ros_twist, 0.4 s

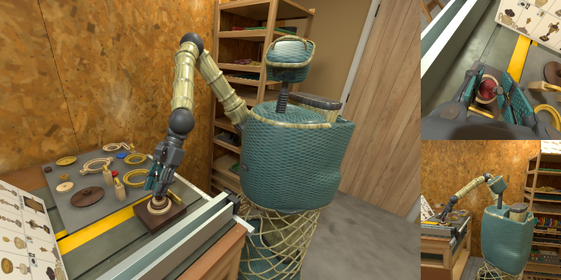R 632 148 999, 46 29 -84, 54 -84 1, 36. Base. Camera 658 668 1401, -34 -84 -41, -93 36 4

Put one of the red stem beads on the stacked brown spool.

twist: {linear: {x: 0.001, y: 0.000, z: 0.001}, angular: {x: 0.00, y: 0.00, z: 0.00}}
gripper: {position: 0.048}
cmd_vel: {linear: {x: 0.000, y: 0.000}, angular: {z: 0.000}}
